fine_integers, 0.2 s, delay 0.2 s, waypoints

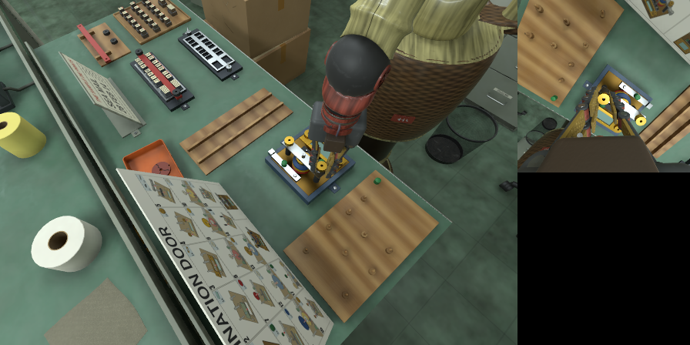R 467 -220 105, 0 0 -100, 4 -100 0, 22. Base. Camera 784 -268 635, -44 -15 -88, -24 97 -4
46716,-22024,10507,-31408,-604,46,2174,0,0,0

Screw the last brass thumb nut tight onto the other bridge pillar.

46958,-22170,10107,-31408,-448,30,0,8,-11,4
